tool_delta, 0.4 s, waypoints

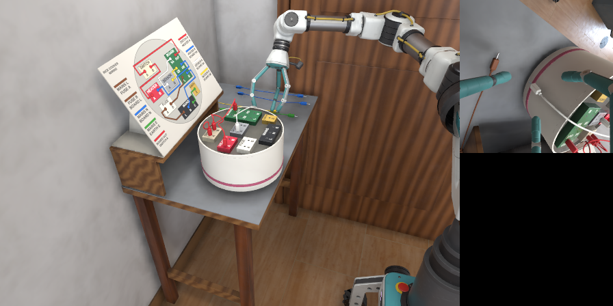R 96 688 1144, -25 81 -53, -34 -59 -73, 87, tips 0 -50 199, 43 25 199, -44 25 199. Base. Camera 1553, -4 61 79, 100 7 0

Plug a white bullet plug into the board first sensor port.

R500496506500500500501t500500500i500500500m500500500 B500500500
